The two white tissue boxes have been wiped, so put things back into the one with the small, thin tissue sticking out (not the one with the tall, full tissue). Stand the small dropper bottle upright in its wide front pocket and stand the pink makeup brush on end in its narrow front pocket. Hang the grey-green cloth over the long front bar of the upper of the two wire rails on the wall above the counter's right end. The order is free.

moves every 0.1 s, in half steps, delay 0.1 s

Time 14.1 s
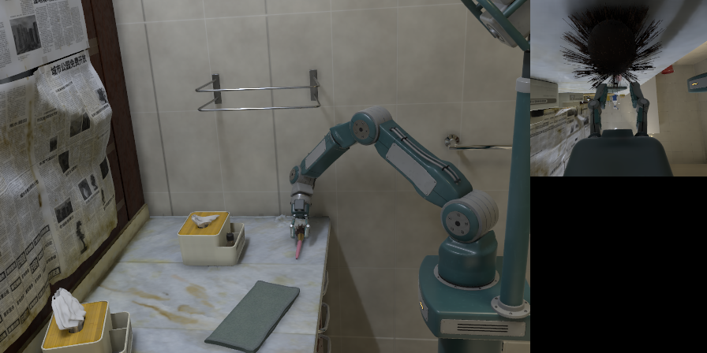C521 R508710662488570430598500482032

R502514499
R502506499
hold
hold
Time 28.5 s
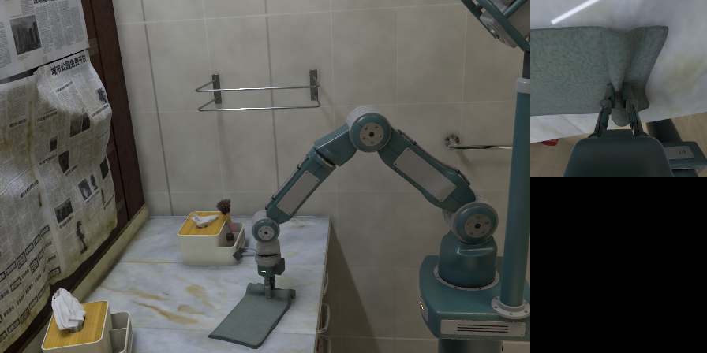C521 R483711588500600500545500589007

R499392491
R499388491
R497388492
R499390494
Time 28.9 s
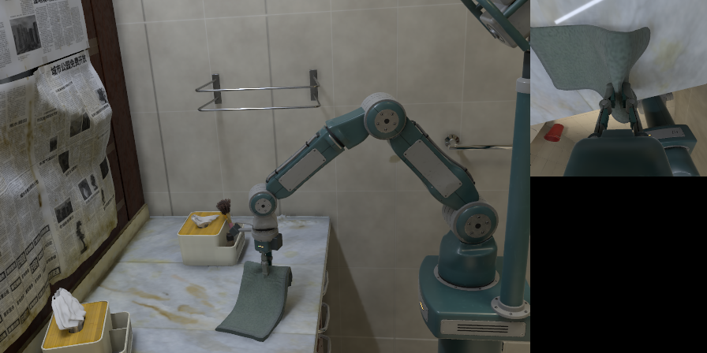C521 R482688586500600501545500590007

R499390503503500498500
R503394517511498495500
R507396534519496493500
R510404550525494491500
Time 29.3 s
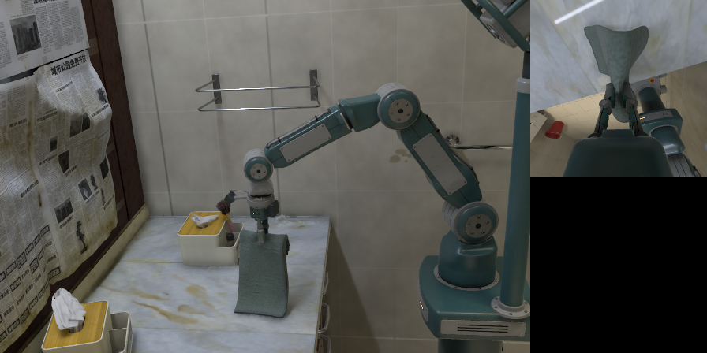C521 R482667587501600504544495590007

R513406563530494491500
R515410566533494489500
R514412569535492488500
R515410570535492488500
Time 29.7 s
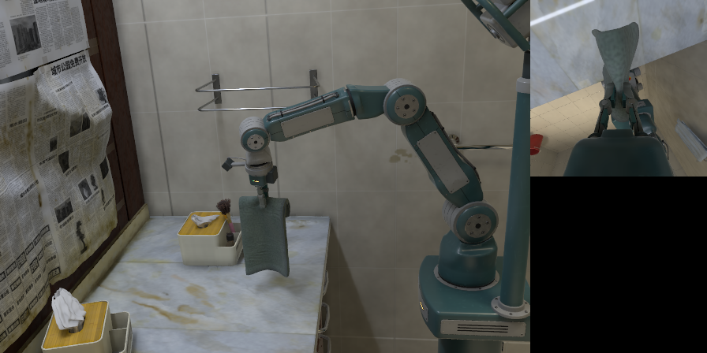C521 R484645601508596528538471588007

R514410569535492488500
R514412569535492488500
R514412569535492488500
R514410569536492490500
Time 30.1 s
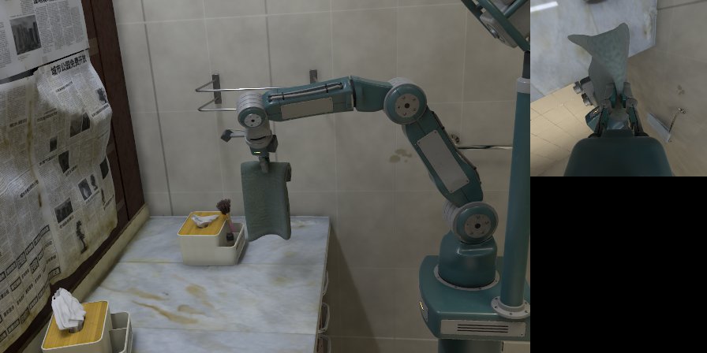C521 R487628614513586549530450581007

R514412569536494490500
R514412569535494488500
R514412569535492488500
R514410569535492488500
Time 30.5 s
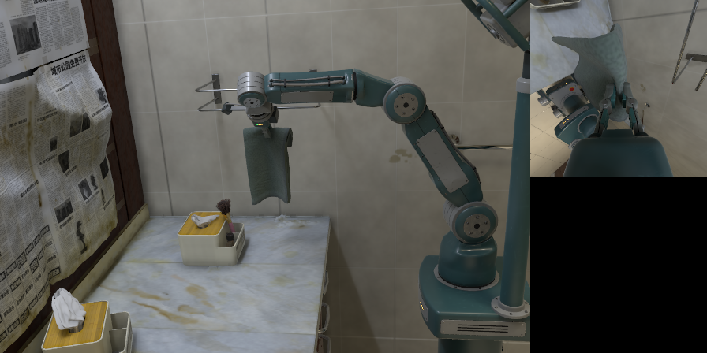C521 R490606630517568572520426565007

R514410569536492490500
R513410567536492490500
R512422558531492490500
R507444542523494491500
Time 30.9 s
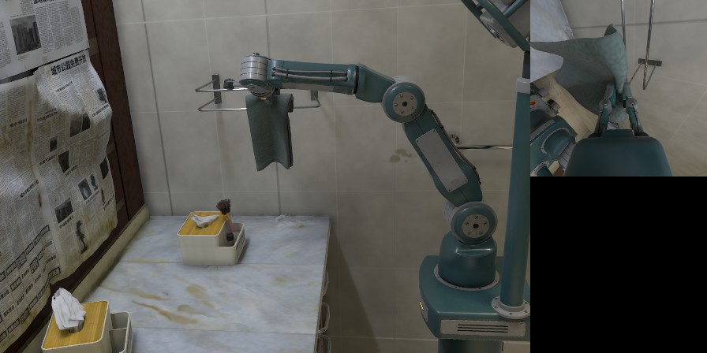C521 R492587644517546587511411545007

R505464527516496495500
R503484512
hold
R503498501502500499500
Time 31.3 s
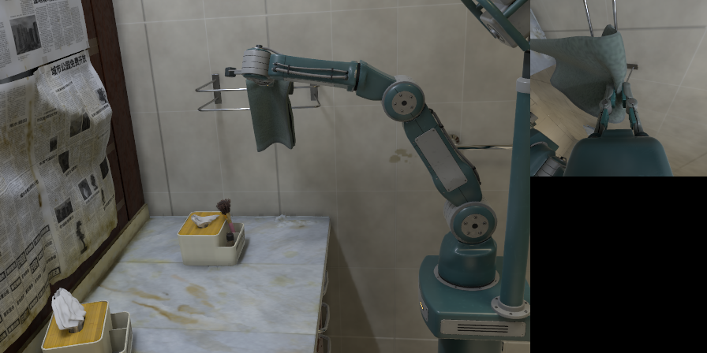C521 R493581649516538591507407537007

hold
hold
hold
hold
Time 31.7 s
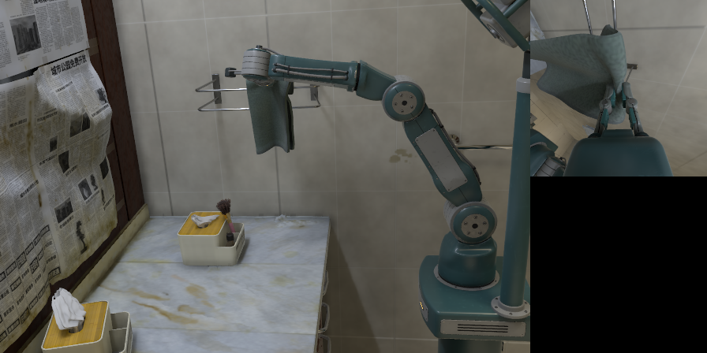C521 R493581649516537591506407537007

R503498501
hold
R503498501
hold
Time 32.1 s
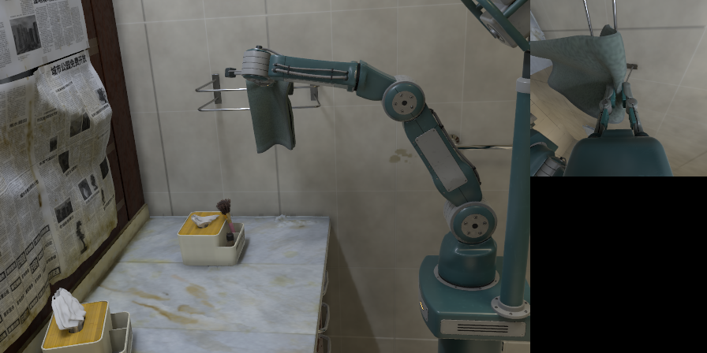C521 R493581649516537591506407537007

hold
hold
hold
hold
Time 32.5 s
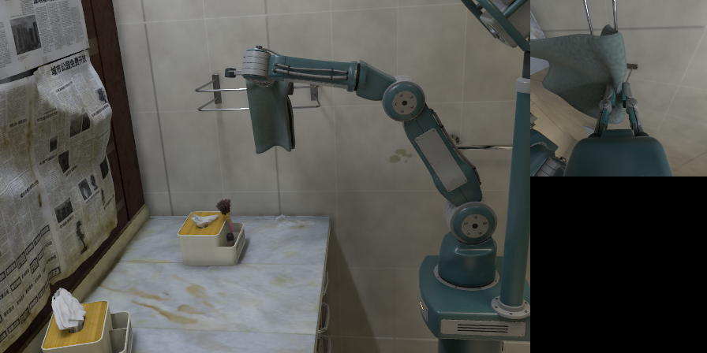C521 R493581649516537591506407537007

hold
hold
hold
R503498505
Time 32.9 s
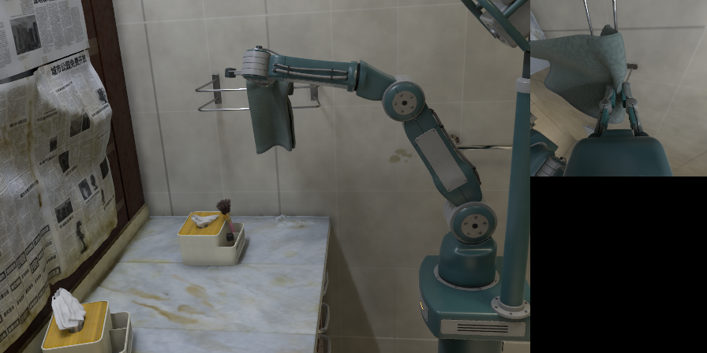C521 R493581649516537591506407537007

R505494520498500501500
R510490539496500500500
R516488563494500501500
R518486583492500503500
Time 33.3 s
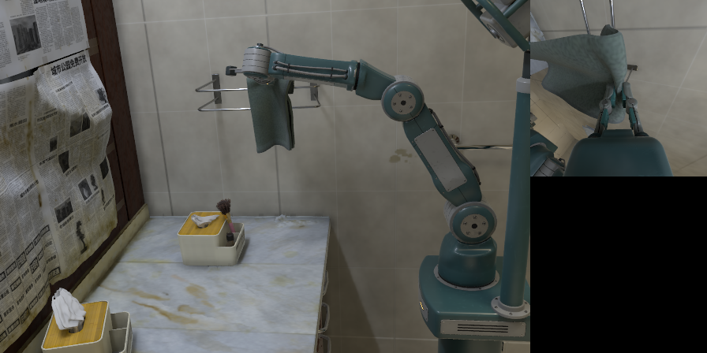C521 R494580655516540590507408539007

R519488587488500503500
R517494581487500501500
R515500573485498502500
R513506567483498503500
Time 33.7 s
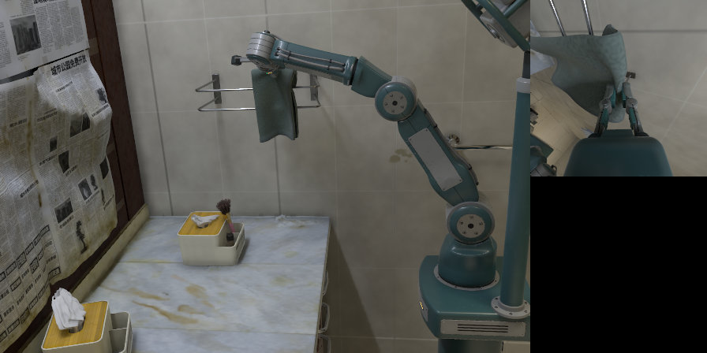C521 R497579671516547587508412546007

R511514552483500503500
R509520537483500503500
R507524526483500503500
R506526522482500504500
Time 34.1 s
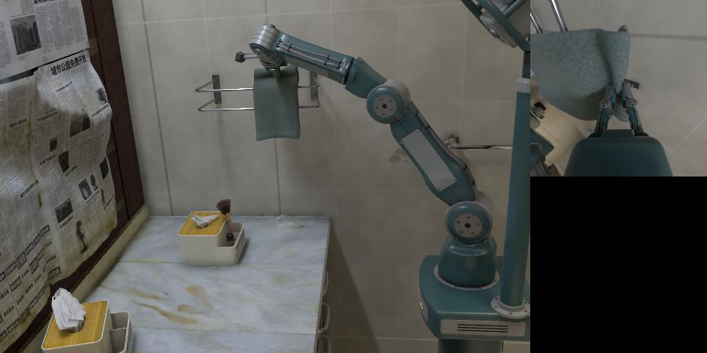C521 R499582682514558580510419557007

R505526520482500504500
R506520517485500502500
R506512510491500501500
hold
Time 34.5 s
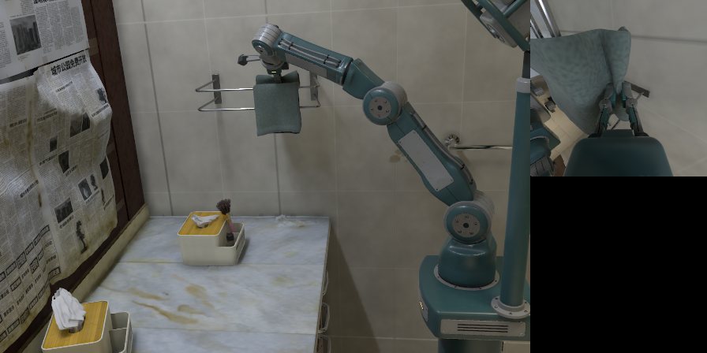C521 R500588687513568572512427567007

hold
hold
hold
hold
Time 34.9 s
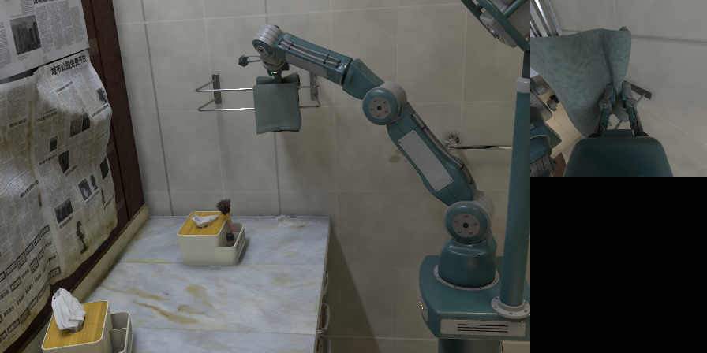C521 R500589687513569571512428568007

hold
R503496498
hold
hold
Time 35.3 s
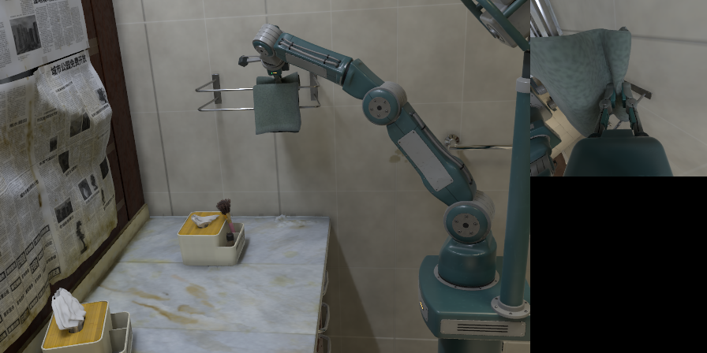C521 R500589687513569571512428568007

R502498499
hold
hold
hold
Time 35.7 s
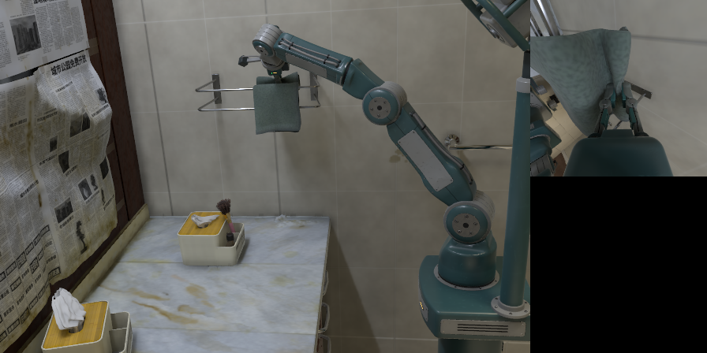C521 R500589687513569571512428568007

R503498501498500501522
hold
hold
hold
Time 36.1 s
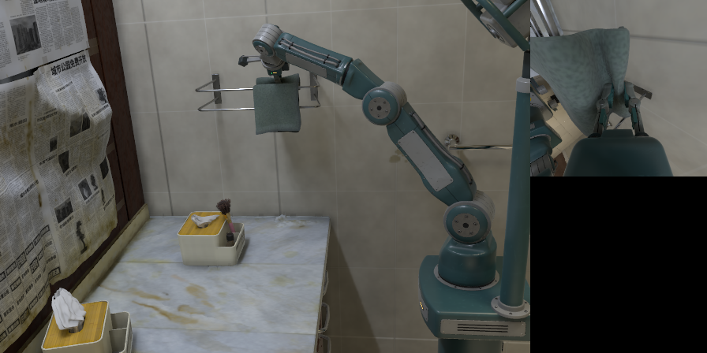C521 R500589687513570571512428569019

R503496498
R502486492504500500500
R499472484509500499500
R498458473513500499500
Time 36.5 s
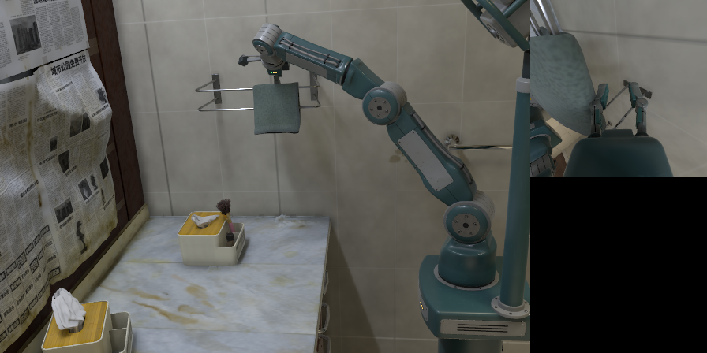C521 R500587686513568572512427567029

R496450463517500497505
R496454448518500496500
R492466434521500496510
R489480422524500497500
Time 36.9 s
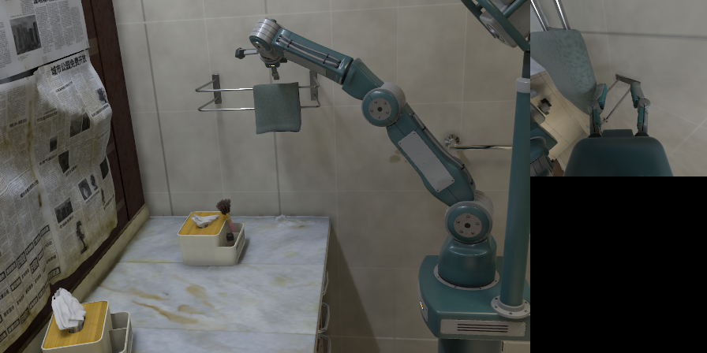C521 R498579679514560579510420559034

R486492412524500497507
R487498411523500495500
R488500416523502495503
R491500433518502498500
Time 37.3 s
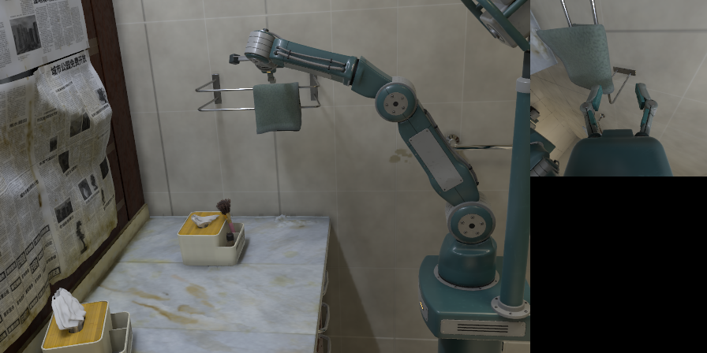C521 R495577658516542589507409541048

R494500452511500498500
R499498475506500499500
R502498492
hold
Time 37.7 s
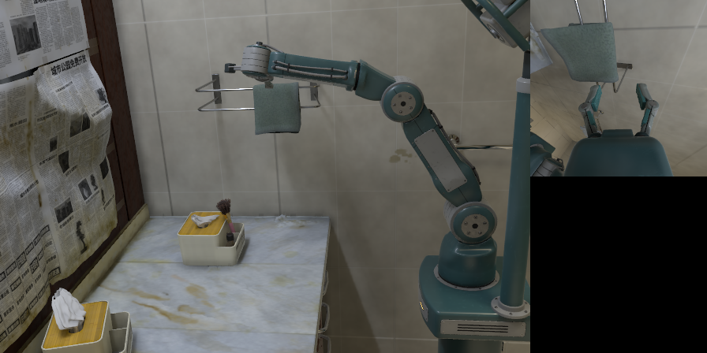C521 R493577648517534593506406533049

hold
hold
hold
hold
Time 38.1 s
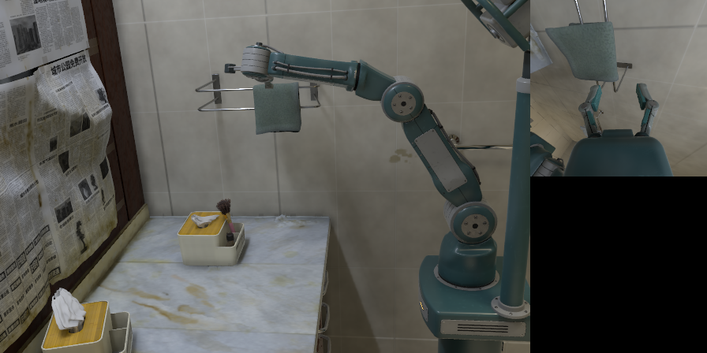C521 R493577649517534593506406534049

R503498505
hold
hold
hold
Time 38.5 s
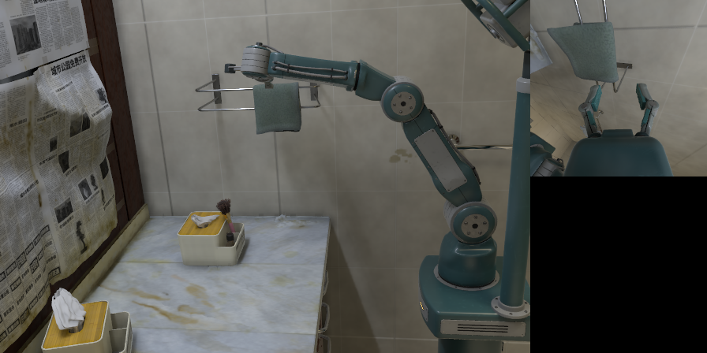C521 R493577649517534592506406534049

hold
hold
hold
hold
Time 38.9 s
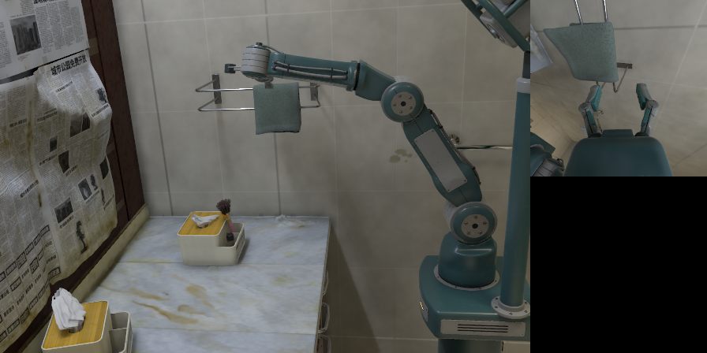C521 R493577649517534592506406534049

hold
hold
hold
hold
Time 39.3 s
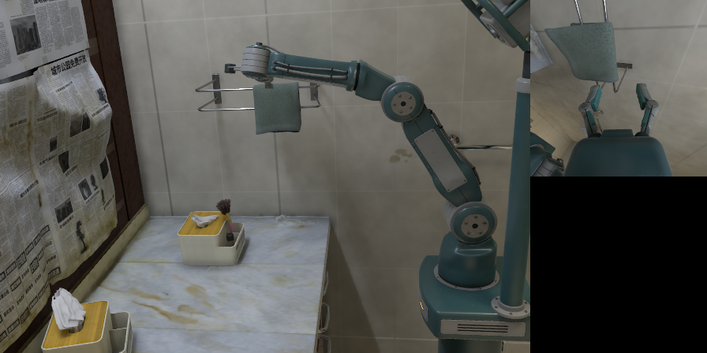C521 R493577649517534592506406534049

hold
hold
hold
hold
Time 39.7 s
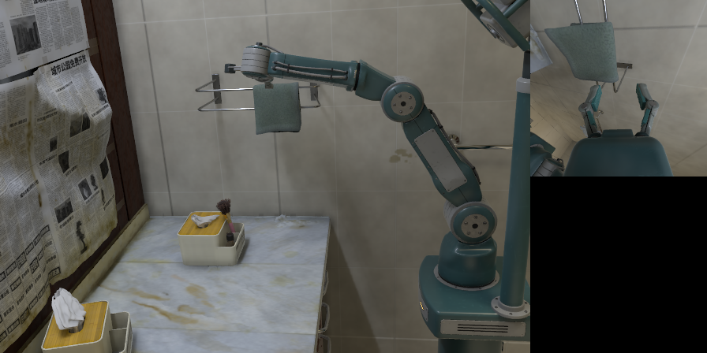C521 R493577649517534592506406534049

done
